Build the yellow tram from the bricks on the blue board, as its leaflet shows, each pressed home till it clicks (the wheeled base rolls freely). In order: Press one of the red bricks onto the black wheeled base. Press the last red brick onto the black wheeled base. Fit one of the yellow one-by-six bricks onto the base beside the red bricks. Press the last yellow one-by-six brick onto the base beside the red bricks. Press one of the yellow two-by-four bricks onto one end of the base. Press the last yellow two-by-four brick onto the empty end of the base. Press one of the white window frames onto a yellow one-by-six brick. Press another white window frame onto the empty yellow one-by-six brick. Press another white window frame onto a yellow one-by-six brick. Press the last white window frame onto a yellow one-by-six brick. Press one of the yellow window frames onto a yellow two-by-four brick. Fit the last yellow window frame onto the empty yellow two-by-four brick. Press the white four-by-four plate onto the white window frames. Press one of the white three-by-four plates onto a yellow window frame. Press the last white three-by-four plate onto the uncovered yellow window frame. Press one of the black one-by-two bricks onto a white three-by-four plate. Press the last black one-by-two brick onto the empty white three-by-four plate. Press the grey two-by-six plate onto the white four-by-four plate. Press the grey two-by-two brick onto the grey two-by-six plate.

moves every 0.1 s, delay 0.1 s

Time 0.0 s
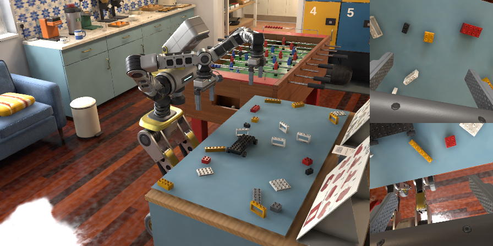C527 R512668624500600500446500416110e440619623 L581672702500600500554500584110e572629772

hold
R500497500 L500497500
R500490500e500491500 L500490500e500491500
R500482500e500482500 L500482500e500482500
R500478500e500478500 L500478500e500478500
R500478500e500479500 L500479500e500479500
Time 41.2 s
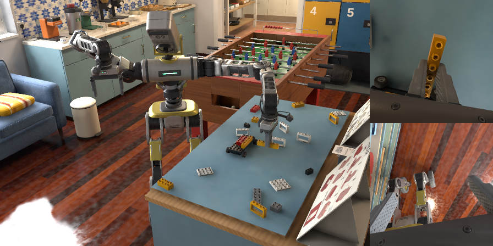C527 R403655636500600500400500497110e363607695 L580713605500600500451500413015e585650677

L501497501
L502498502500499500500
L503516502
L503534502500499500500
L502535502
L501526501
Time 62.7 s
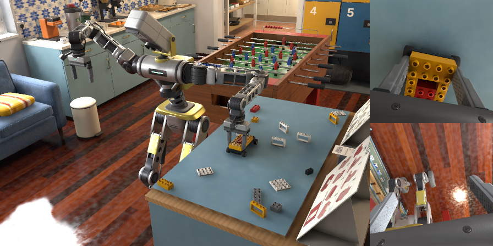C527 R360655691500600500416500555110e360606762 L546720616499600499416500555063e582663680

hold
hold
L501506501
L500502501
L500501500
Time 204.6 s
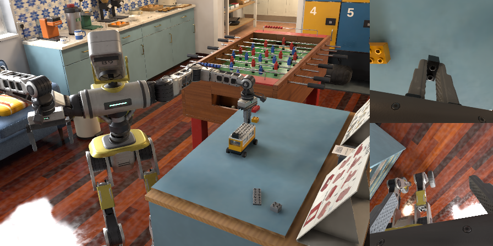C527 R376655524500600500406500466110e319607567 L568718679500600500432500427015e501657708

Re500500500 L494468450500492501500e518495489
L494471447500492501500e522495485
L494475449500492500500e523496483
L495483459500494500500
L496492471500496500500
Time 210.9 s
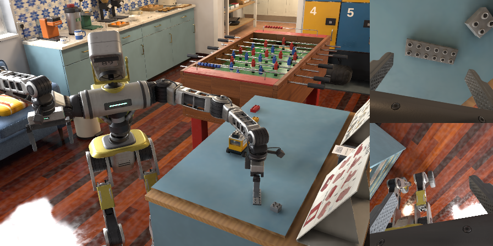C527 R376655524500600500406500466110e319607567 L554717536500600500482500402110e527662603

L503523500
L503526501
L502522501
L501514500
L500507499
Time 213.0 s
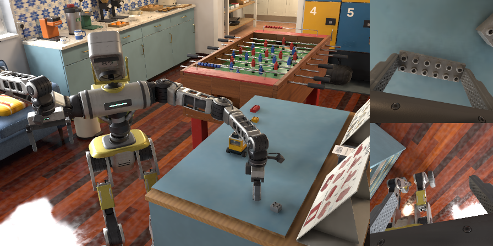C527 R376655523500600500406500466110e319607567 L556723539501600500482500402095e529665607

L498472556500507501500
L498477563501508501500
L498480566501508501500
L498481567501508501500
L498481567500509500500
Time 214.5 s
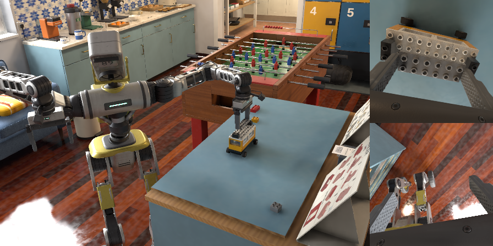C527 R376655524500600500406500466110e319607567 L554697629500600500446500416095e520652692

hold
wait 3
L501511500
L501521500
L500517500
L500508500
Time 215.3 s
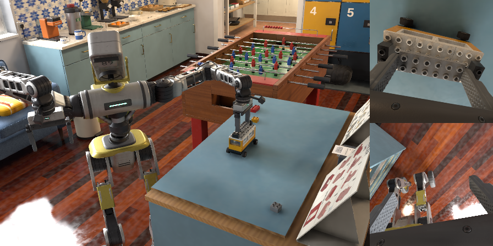C527 R376655524500600500406500466110e319607567 L554702629500600500446500416095e520652692

L500503500
L500503500
L500504500
L500506500
hold
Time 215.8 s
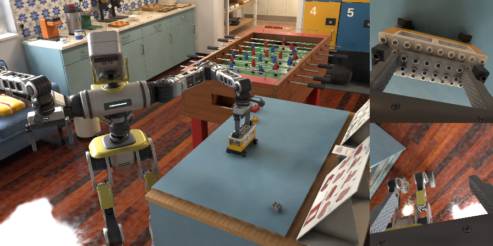C527 R376655524500600500406500466110e319607567 L554704629500600500446500416095e520652693

hold
hold
L500504500
L500501500
hold
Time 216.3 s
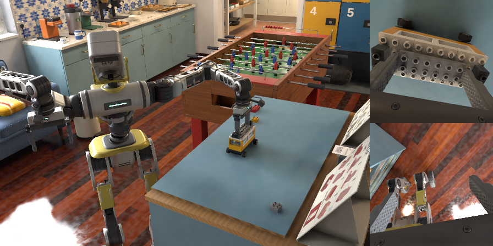C527 R376655524500600500406500466110e319607567 L554704629500600500446500416095e520652693

L500501500500500500510
L500501500500500500508
L500499500
L500492500
L500487500
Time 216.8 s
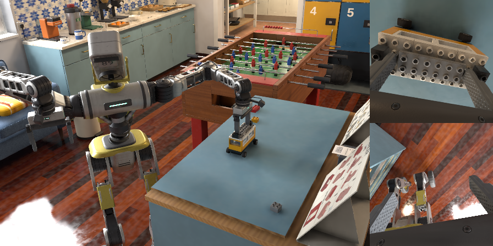C527 R376655524500600500406500466110e319607567 L554705629500600500446500416103e520652693

L500490500
hold
hold
L500500500500500500467
hold
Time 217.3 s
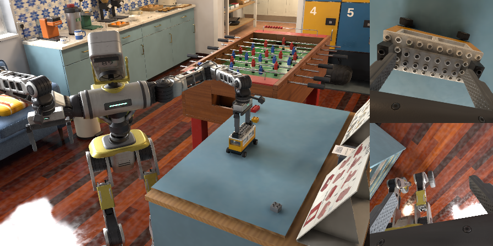C527 R376655524500600500406500466110e319607567 L554701629500600500446500416103e520652693

hold
hold
L500501500
L500503500
L500506500e501504499
L500508500
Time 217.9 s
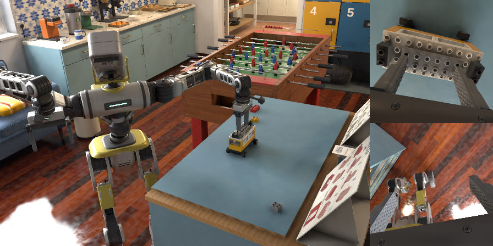C527 R376655524500600500406500466110e319607567 L554701629500600500446500416070e520652693

L500510500
L500515500
L501521500
L501522501
hold
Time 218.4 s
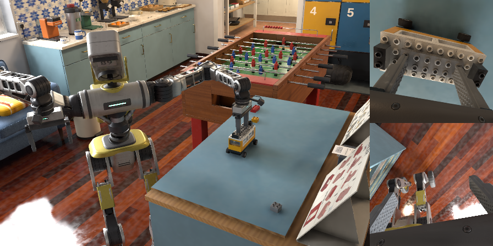C527 R375655524500600500406500466110e319607567 L554703629501600499446500416070e520652693

hold
hold
L501517502
L501505502
L501490498
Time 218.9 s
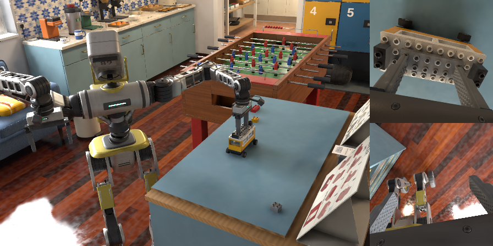C527 R375656524500600500406500466110e319607567 L554703629501600499446500416070e520652692

L503477483499501498500
L505472466497501496486
L507485450496502495500
L509500439496502494500
L510508435496502493500
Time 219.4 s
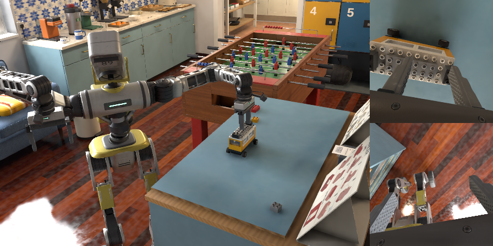C527 R376655524500600500406500466110e319607567 L556694615505600496444500417056e527652683

L510511435495502492500
L510513436495503493500
L509513436494503493500
L509513436494502493500e510507452
L510512436495502493500e506505448
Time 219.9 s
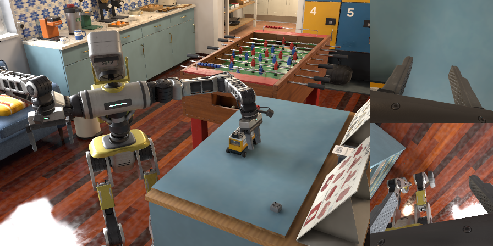C527 R376655524500600500406500466110e319607567 L561700579517598487440500420056e538657657

L510512435495502492500
L510512435494502492500
L510512436494503493500
L510513437494503493500
L510515440495502493500
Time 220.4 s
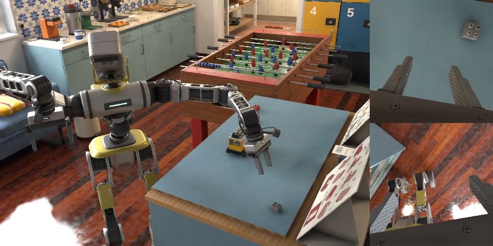C527 R376655524500600500406500466110e319607567 L566707544528593477437500422056e537661627

L509515445495502494500
L507516458496502495500
L505515473497501496500
L504509487
L503503496
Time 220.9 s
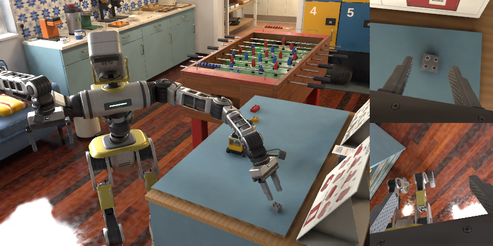C527 R376655523500600500406500466110e319607567 L569715517535588469434500425056e527665603

hold
hold
L501511501
L502522501500499500500
L501525501
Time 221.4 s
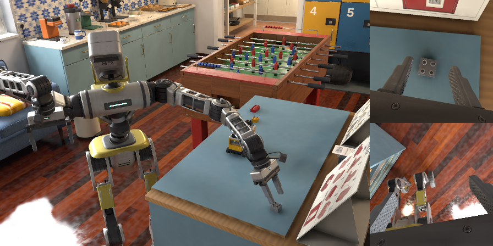C527 R376655524500600500406500466110e319607567 L570716516536588468434500425056e526666602

L501520500
L501513500
L500506500
hold
hold
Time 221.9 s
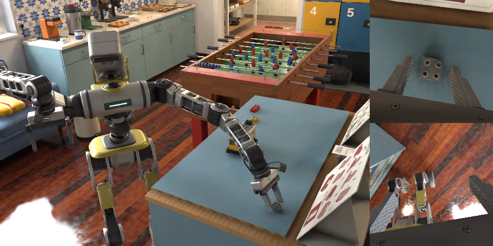C527 R376655524500600500406500466110e319607567 L570727517536588469435500424056e525670601

L500500500500500500460
L500500500500500500460
L500500500500500500462
hold
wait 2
L499487506
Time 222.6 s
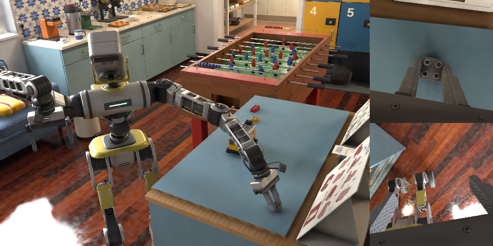C527 R376655524500600500406500466110e319607567 L570727517536588469435500424031e525670601

L498473513
L497469528500499500500
L494472541500498500500
L493476552500498501500
L492480558500498501500
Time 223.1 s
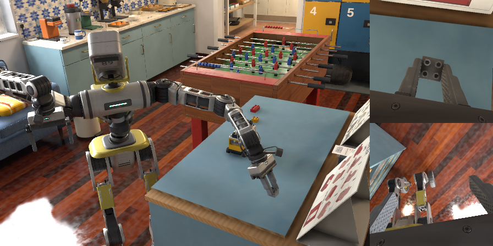C527 R376655523500600500406500466110e319607567 L569715528538587469436500423031e534665616

L491484561501498501500
L491486562501498501500
L491487563500498500500
L491487563500498500500
L491486562501498501500
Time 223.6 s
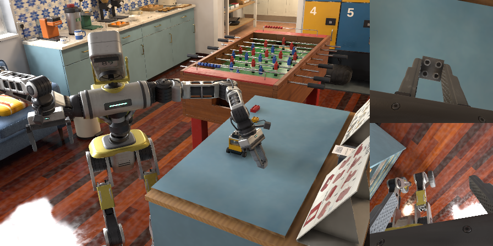C527 R376655523500600500406500466110e319607567 L564705561539587470439500421031e539659650

L491486562501498501500
L491486562501498501500e477489558
L492486563500498501500
L492488563500498501500
L491488562501498500500
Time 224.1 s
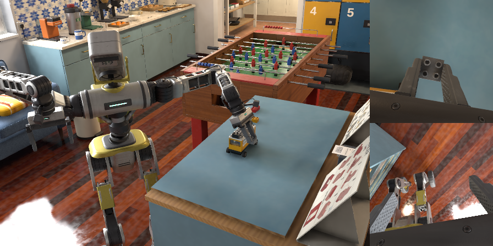C527 R376655524500600500406500466110e319607567 L559697596539587472442500419031e527652683

L491491559501498500500e454499546
L492497554500498500500
L495507540500498501500
L497515525
L499512512
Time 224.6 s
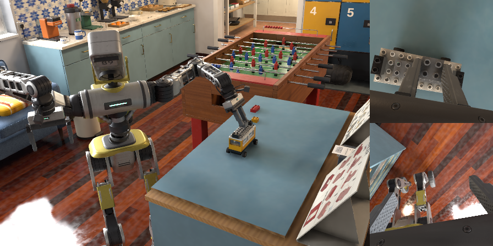C527 R376655524500600500406500466110e319607567 L555695626540588473445500416031e504651706

L500504504
hold
hold
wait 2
L500503500
L500505500
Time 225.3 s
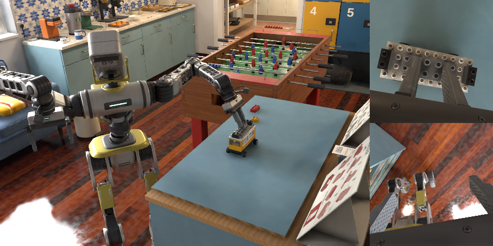C527 R376655524500600500406500466110e319607567 L555698629540588474445500416031e501651708

L500505500
L500504500
L500504500
L500504500
L500504500
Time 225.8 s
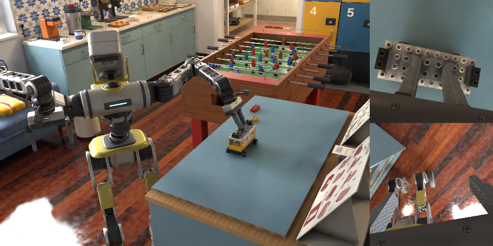C527 R376655524500600500406500466110e319607567 L555701629540588474445500416031e501651708

L501506500
L501509500
L502511499
L502509499
hold
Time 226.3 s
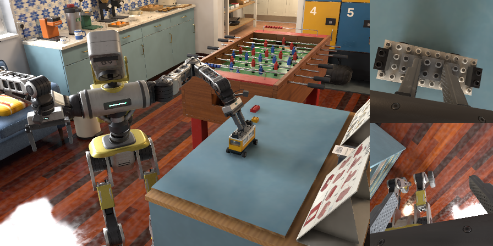C527 R376655524500600500406500466110e319607567 L555701628541587473445500416031e501651708

hold
hold
L501505500
L501502501
L500501501
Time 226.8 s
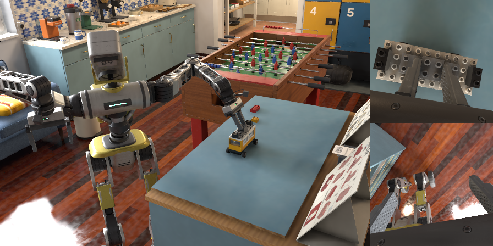C527 R376656524500600500406500466110e319607567 L555701629541587473445500416031e501651708

L500501500500500501510
L500501500500500501508
hold
hold
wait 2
L500488501503500503500e505500498
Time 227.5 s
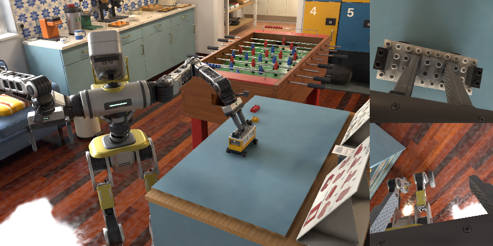C527 R376655524500600500406500466110e319607567 L555702629540588474445499416039e501651708

L499476501505500507500e512497493
L497473502508499512500e520493487
L496476502511500516531
L495479502512500518500
L495481503511500518500
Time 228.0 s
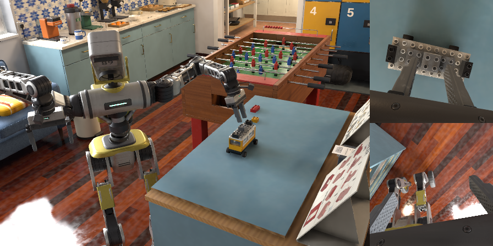C527 R376655524500600500406500466110e319607567 L554691630524596485446500416056e509648702

L496485503509500515500
L497490502507500511500
L498495501504500506500e507496492
L500499500e502496497
hold
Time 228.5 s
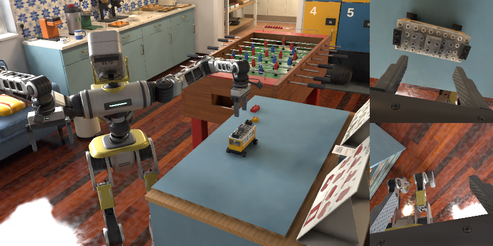C527 R376655523500600500406500466110e319607567 L552683631500600500446500416070e519645693

hold
hold
hold
hold
hold
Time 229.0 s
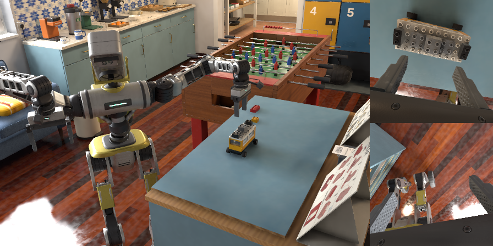C527 R376655524500600500406500466110e319607567 L552684631500600500446500416070e519644693

hold
hold
hold
